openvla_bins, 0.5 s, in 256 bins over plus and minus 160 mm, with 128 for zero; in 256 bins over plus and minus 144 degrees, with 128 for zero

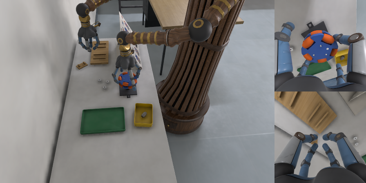R -345 -322 1401, -1 66 75, 3 75 -66, 32, tips 0 -26 179, 25 0 178, 0 25 178, -25 0 178. L -64 -85 1260, 5 77 64, 92 -28 28, 115, tips 0 68 179, 115 0 177, 0 -66 178, -116 0 177. Base. Camera 991, 2 -66 -75

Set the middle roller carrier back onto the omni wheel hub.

128 128 128 128 128 128 41 128 128 128 128 128 128 128 128 128 128 128 128 128 130 130 128 128 128 131 128 128 128 128 128 128 128 128 128 128 128 128 128 128 128
